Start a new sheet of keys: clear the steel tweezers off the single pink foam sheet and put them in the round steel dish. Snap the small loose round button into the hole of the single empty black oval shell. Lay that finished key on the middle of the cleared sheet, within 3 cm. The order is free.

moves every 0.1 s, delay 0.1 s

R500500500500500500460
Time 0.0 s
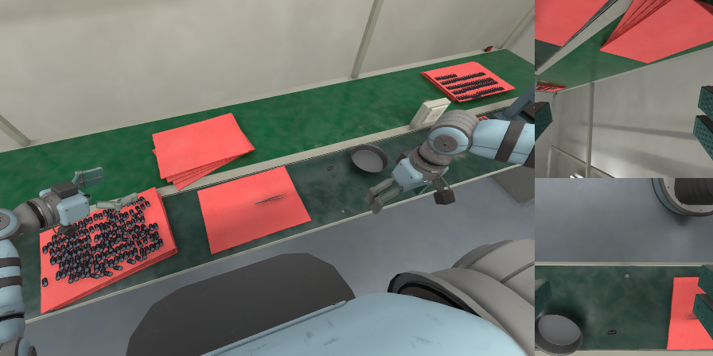C555 R581631324500600500405500470120e618551281 L406630336546550573415502552120e406607240

R497499501500502501460e502526491
R490498504501506503460e500550487
R480497507501511506460
R469495511502517508460
R459493516502523511472
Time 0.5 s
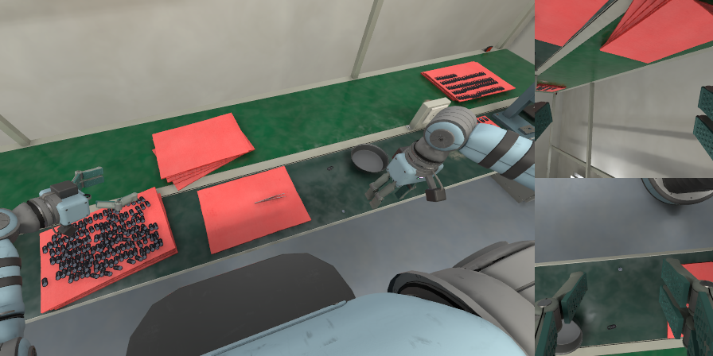C555 R575630326493600502402494482062e617567278 L406630336546550573415502552120e406607240

R451492519501527513500
R446492521500528514500
R444493521500529514500
R446495521499529513500
R445496521498530512500
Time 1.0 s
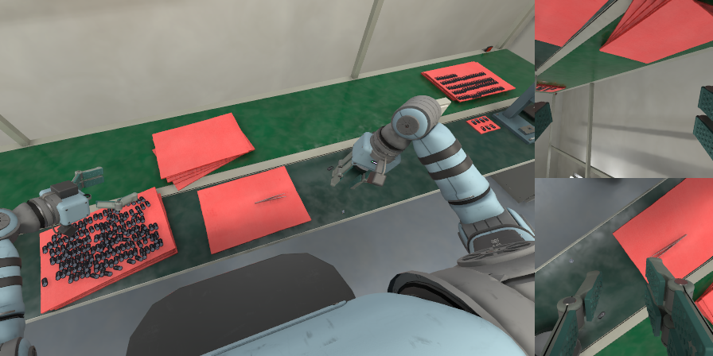C555 R549626337474596511409472531040e597596285 L406630336546550573415502552120e406607240

R445497521497529511500
R446499521496529510500
R447501520496529509500
R447502520496528508500
R450503519496527507500
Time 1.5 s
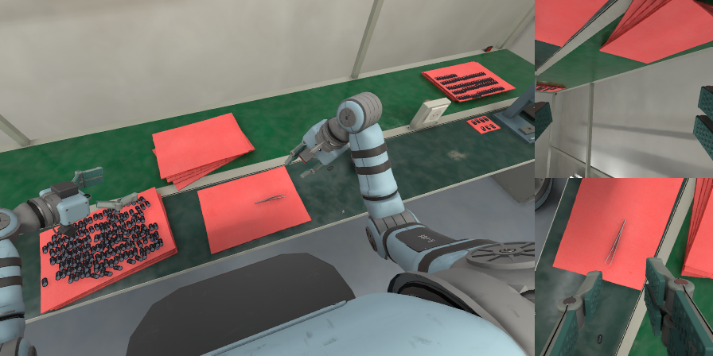C555 R521626348465592520444462574040e563610293 L406630336546550573415502552120e406607240

R457503516496524506500
R467502512497518505500
R478501509499512503500
R488501505500507502500
R497500502501503501500
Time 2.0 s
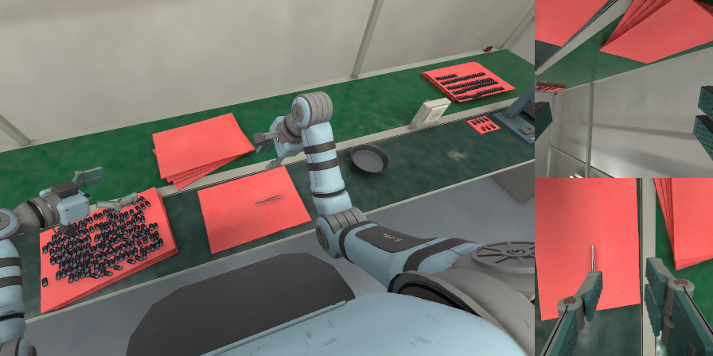C555 R502627356465590525476465591040e537610294 L406630336546550573415502552120e406607240

hold
hold
hold
R500501500
R500503500 L500499500
R500505500e500504500 Le498503499
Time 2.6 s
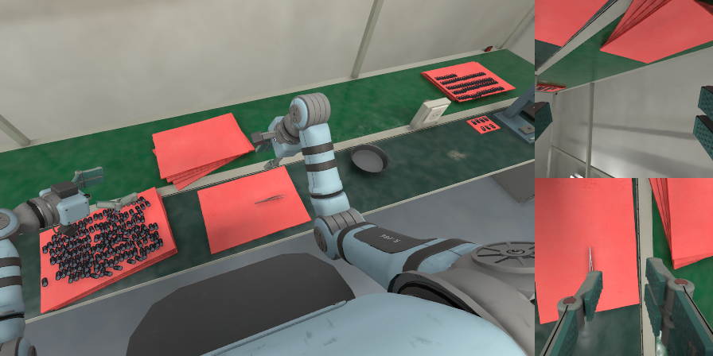C555 R502627356465590527477464590040e537610294 L406630336546550573415502552120e406607240

R500506500e500507501 Le498506499
R500508500e500510501 Le497509499
R500510500e500512501 Le496509500
R500513500e500514500 Le496510500
R500515500e500516500 Le495512500
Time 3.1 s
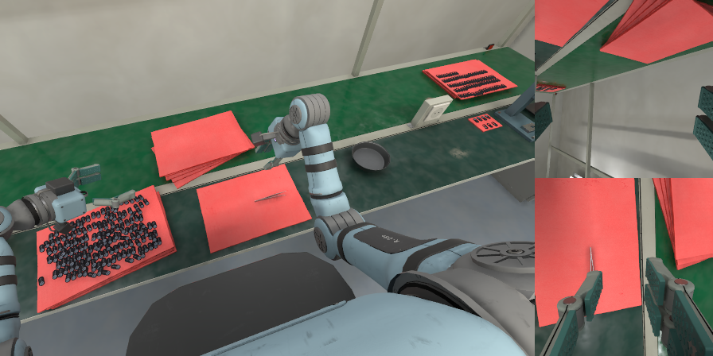C555 R502628356465590527477464590040e537610293 L406626336546550573415502552120e405606240

R500515500e500517501 L500498500e494512501
R500517499e500519501 Le494514501
R500519500e500520500 Le494514502
R500521500e500521500 Le494515502
R500521500e500521500 Le494514503
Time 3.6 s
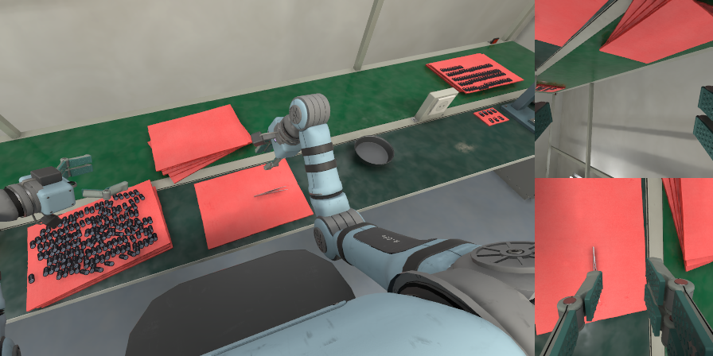C555 R502628356465590527477464590040e537610293 L406617336546550573415502552120e402604240

R500521500e501521500 Le494514503
R501522500e501521499 Le494514503
R501523500e501522499 Le494514504
R500521500e500521499 Le494513504
R500522499e500521499 L500500500e495513505
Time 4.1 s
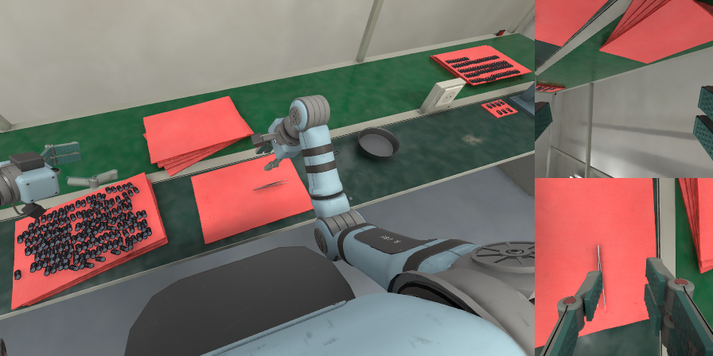C555 R502628356465590527477464590040e537610293 L406605336546550573415502552120e399600242

R500521499e500521499 Le495513505
R500520500e500521500 Le495513505
R500519500e500520501 Le495513506
R500518500e500520501 Le495512506
R500517500e500519502 Le496512506
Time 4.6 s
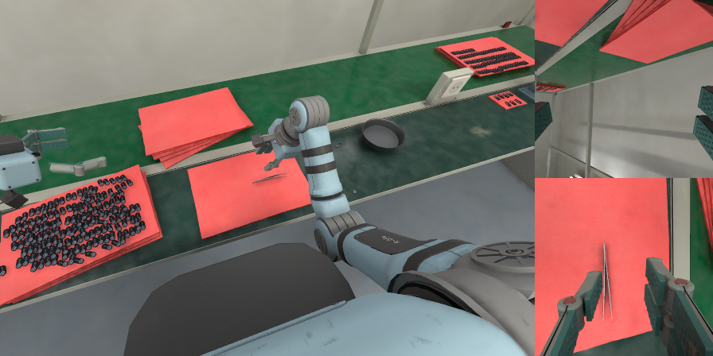C555 R502629356465590527477464590040e537610293 L406594336546550573415502552120e396596245

R500515500e500518502 Le496511506
R500513500e500515501 Le497509505
R500511500e500512500 Le498507504
R500509500e500509500 L500500500e499505503
R501508500e501507500 Le499505502
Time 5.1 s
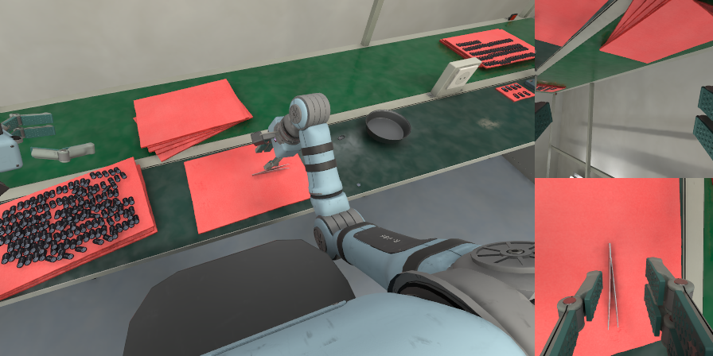C555 R502627356465590527477464590040e537610293 L406585336546550573415502552120e395592248

R501506499e501505500
hold
R500501500
hold
hold
R501506501500500500484
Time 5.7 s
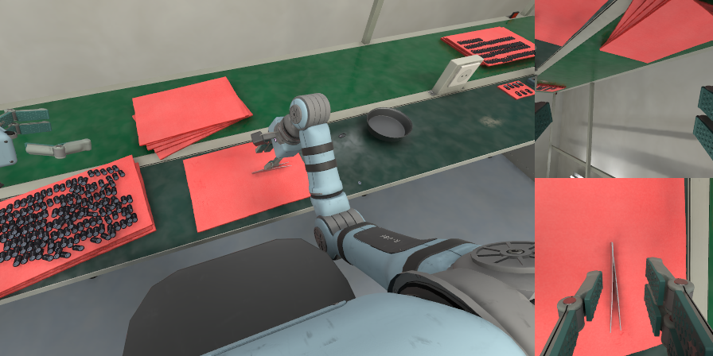C555 R502627356465590527477464590040e537610294 L406583336546550573415502552120e394591249

R502513503
R503521505
R504525506
R504525505500501500500
R503520503
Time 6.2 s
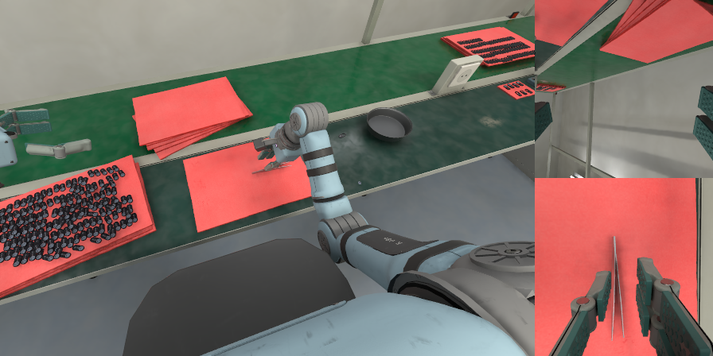C555 R503635358465590526476465591024e539611292 L406583336546550573415502552120e394591249

R502515501
R501510500
R500506500
R500504499
hold
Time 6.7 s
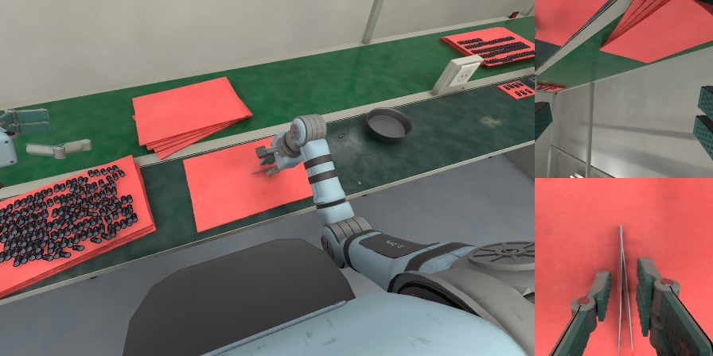C555 R504643359465590527477464591023e540613290 L406583336546550573415502552120e394591249

hold
hold
R500505501500500500490
R500507501
R500507501
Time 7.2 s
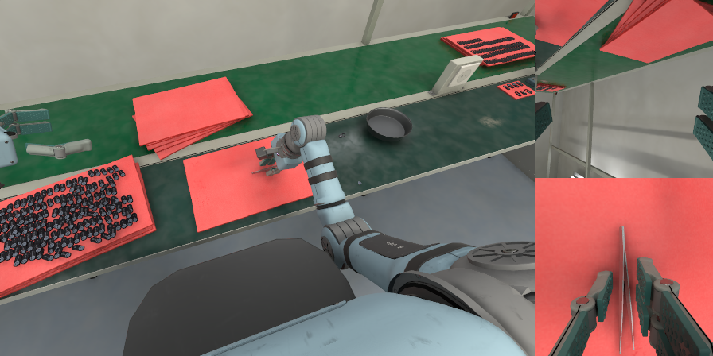C555 R504643359465590526477465591020e540613290 L406583336546550573415502552120e394591249

R500506503500500500487
hold
R499505503
hold
hold
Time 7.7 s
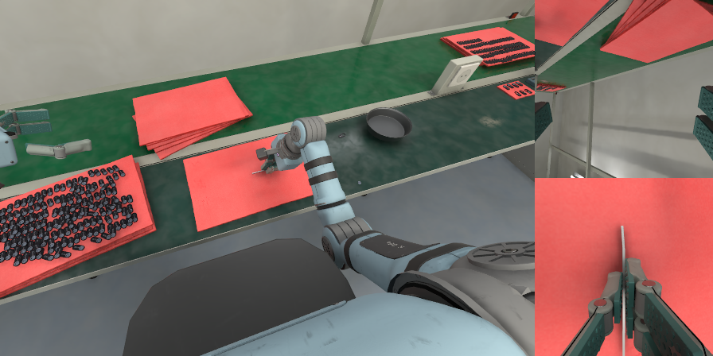C555 R504644359465590526477465591002e541613290 L406583336546550573415502552120e394591249

hold
R502500503500501500500
R506494504500502500500
R515488508501505499500
R526484511501507498500
R537483516501510497500
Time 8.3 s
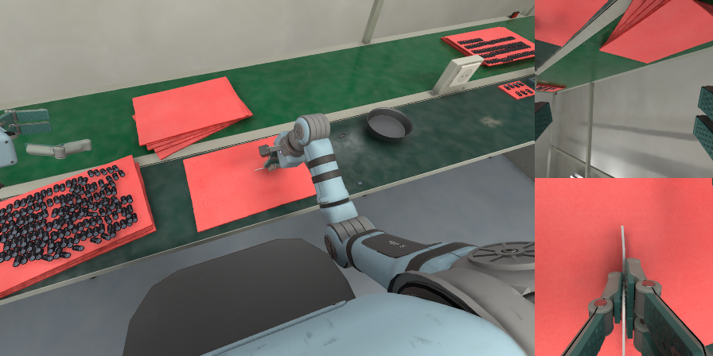C555 R507641360467590528480464591001e543613291 L406583336546550573415502552120e394591248

R545484520501512497500
R549487522502514497500
R552489524503515497500
R553490524503515497500
R553491523504515497500
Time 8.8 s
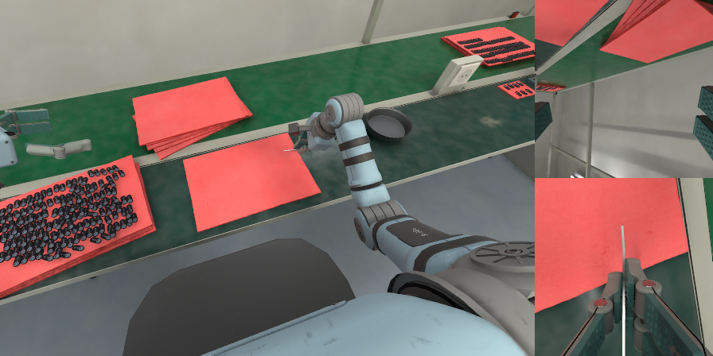C555 R534633372479590538502462592001e563606299 L406583336546550573415502553120e394591248

R553492523505515497500
R553494523505515497500
R554495524505516498500
R553497523506515498500
R552498523507514498500
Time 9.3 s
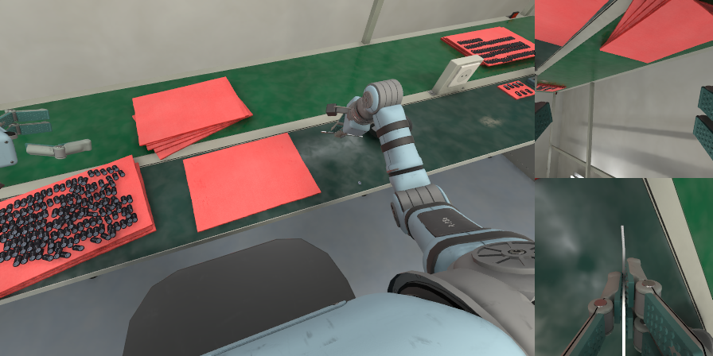C555 R563629385494588548526455586001e577598301 L406583336546550573415502552120e394591249

R553499524507515498500
R553501523507515499500
R552501523508514499500
R547502520508513499500
R540502517507511499500
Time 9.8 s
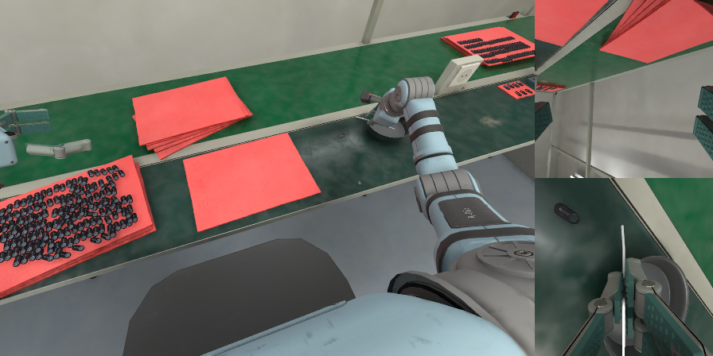C555 R589629396507582556544447572001e582592304 L406583336546550573415502552120e394591249

R528501512505508499500
R518501508503505499500
R508500504
hold
hold
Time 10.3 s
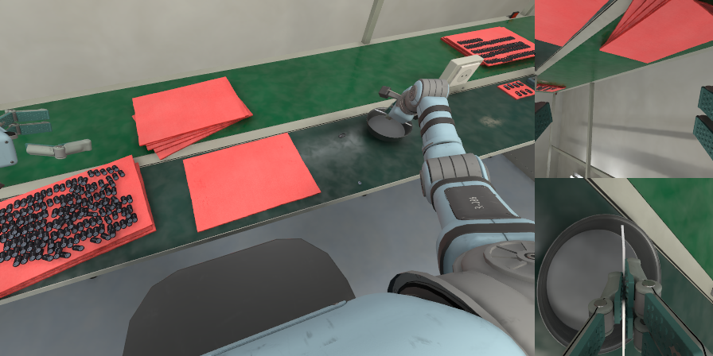C555 R603630402515578561552442562001e582587308 L406583336546550573415502552120e394591249

hold
R500501500
hold
R500503501
R500508502
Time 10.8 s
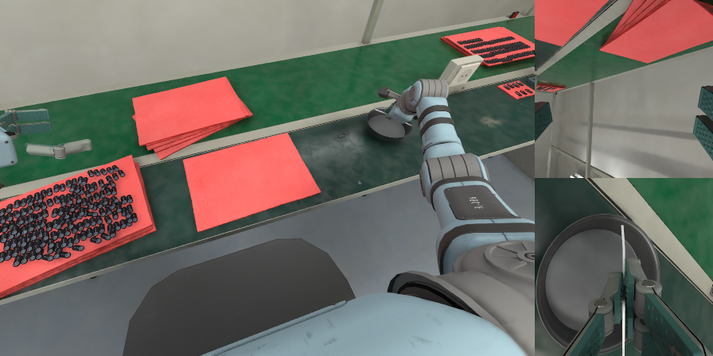C555 R603630402515578561552442562001e582587308 L406583336546550573415502552120e394591249

R500514502
R500519501
R500520501
R500516500
R500511500
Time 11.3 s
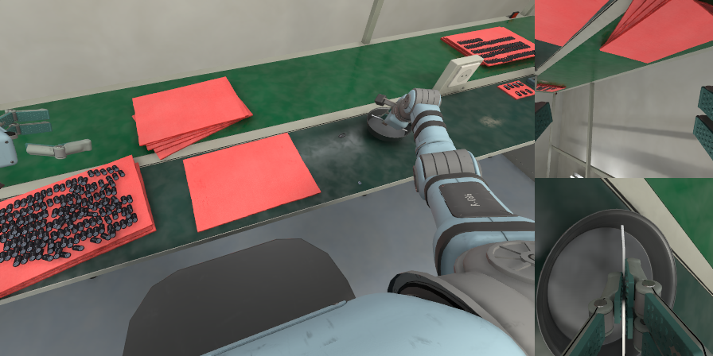C555 R603638403515578561552442562001e579586310 L406583336546550573415502552120e394591249

R500507500
R500503500500501500516
R500501499
R500500499
hold
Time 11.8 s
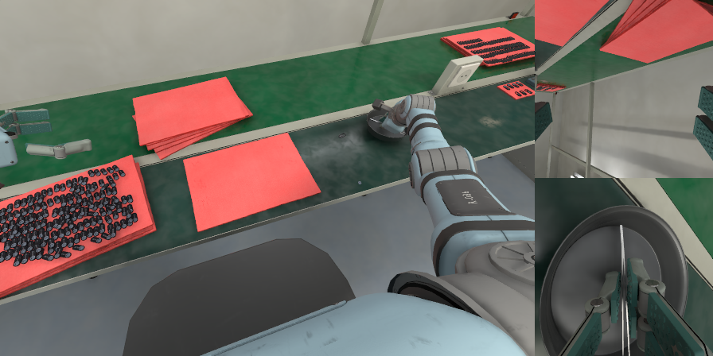C555 R603641403516578561552441562011e578586311 L406583336546550573415502552120e394591249

R501501500500500500500
hold
hold
hold
R500496499500500500503
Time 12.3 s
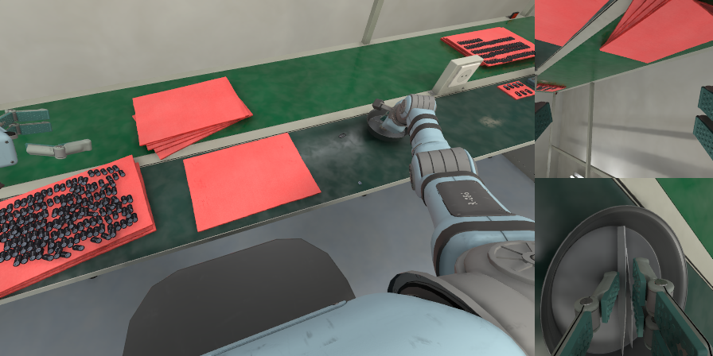C555 R603641403515578561552441562016e578586311 L406583336546550573415502552120e394591249

R499491496
R495485494499497498500
R489481492497493495500
R481480490495488492500
R474484490493483489500
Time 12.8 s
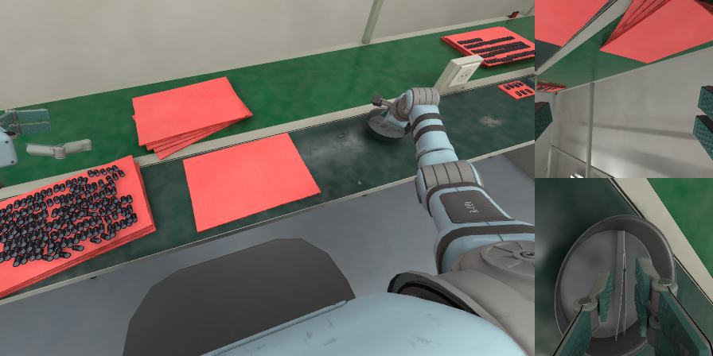C555 R599634400516579560545440567021e581590306 L406583336546550573415502553120e394591249

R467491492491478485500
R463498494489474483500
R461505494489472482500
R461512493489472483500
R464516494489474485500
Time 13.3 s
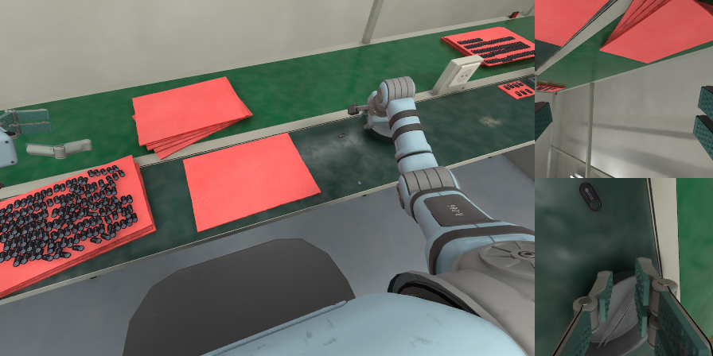C555 R581632396515584552493448585021e575594306 L406583336546550573415502552120e394591249

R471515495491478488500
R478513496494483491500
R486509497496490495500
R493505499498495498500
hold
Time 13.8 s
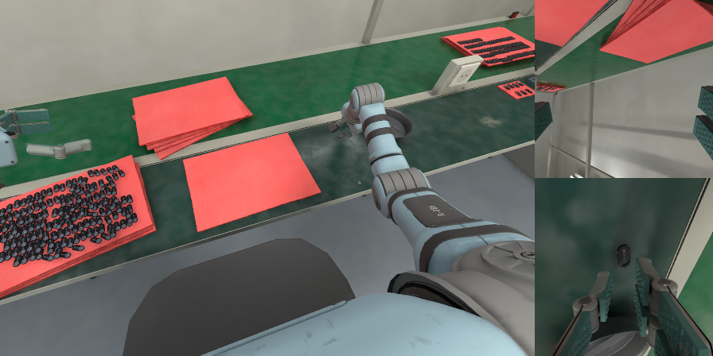C555 R569639394515588546458464583021e564597308 L406583336546550573415502552120e394591249

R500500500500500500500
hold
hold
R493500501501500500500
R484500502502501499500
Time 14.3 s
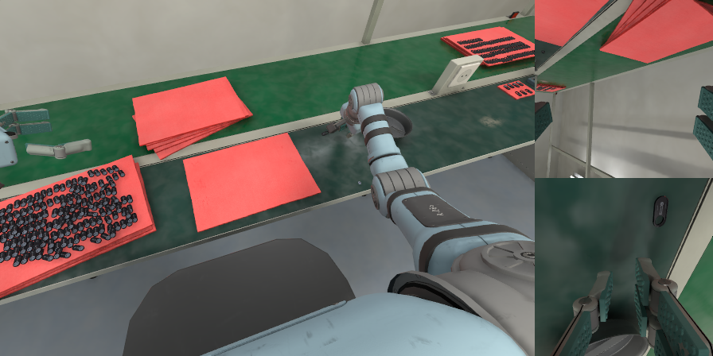C555 R567639394515587546458463583021e563597308 L406583336546550573415502552120e394591249

R475500503504501499500
R469500504505501498500
R473501503504501498500
R480500502503501499500
R490500501502500500500
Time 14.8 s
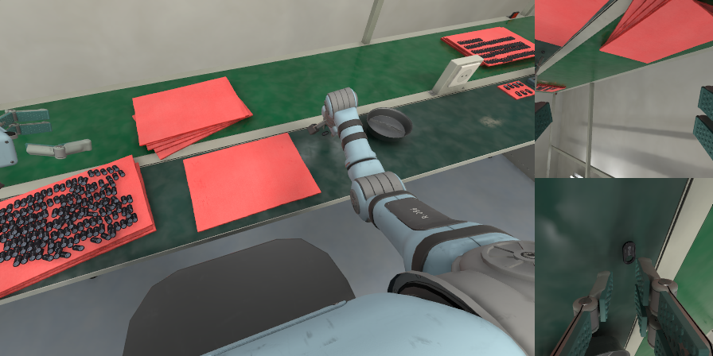C555 R554640396519584552458459581021e553600307 L406583336546550573415502552120e394591249

hold
hold
R500500500
R500500501500500500479
R501501503
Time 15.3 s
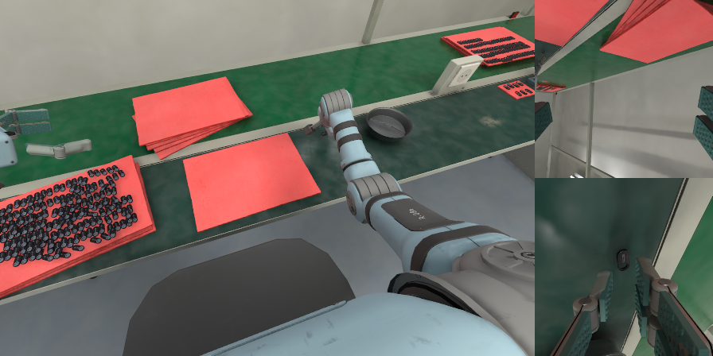C555 R553640396518583552458458581021e552600307 L406583336546550573415502552120e394591249

R503502507500499500500
R506504512500498500500
R507505515500497500500
R507506515501497500500
R506506513501498500500
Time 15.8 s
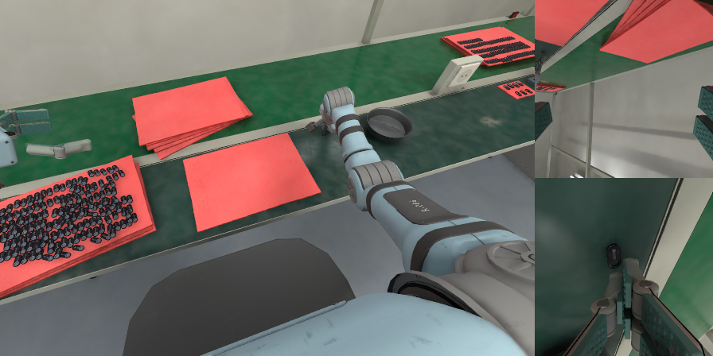C555 R556642402517583553455459579000e552594312 L406583336546550573415502552120e394591248

R504507508
R501508504500499500500
R500507501
R500505500
hold
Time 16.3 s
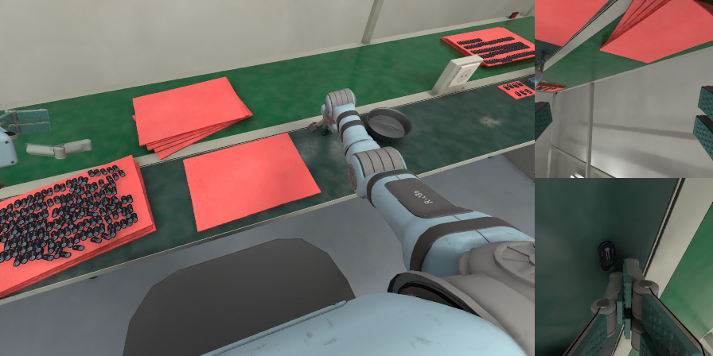C555 R557645405516583553454458579000e552590315 L406583336546550573415502552120e394591249

hold
R500504499
R500503497
R500502495
R500502492
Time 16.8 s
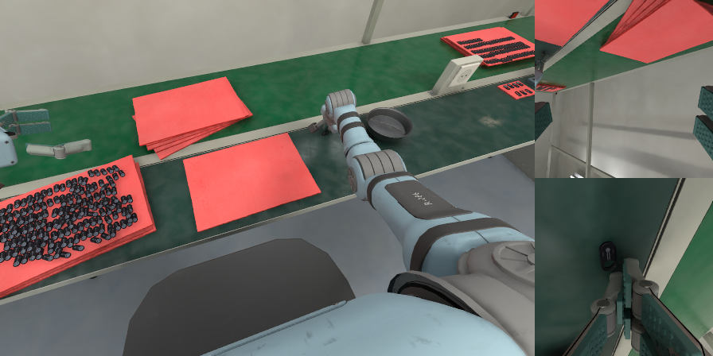C555 R557645404516583554454458578000e553592313 L406583336546550573415502552120e394591249

R500501489
R500501486
R500501485
R500501484
R500501483
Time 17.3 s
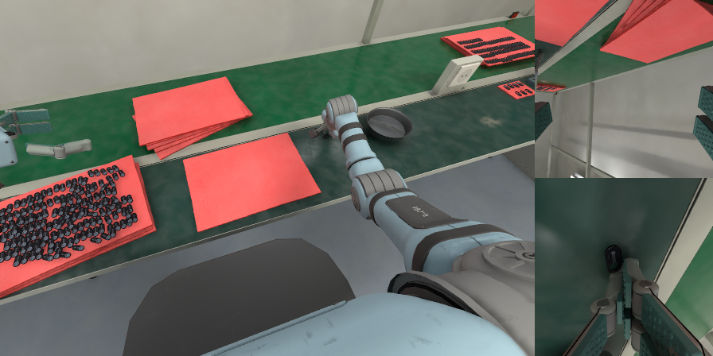C555 R557645398516583554454458578000e555598308 L406583336546550573415502553120e394591249

R501501483
R501501483
R500501483
R500501483
R500501483
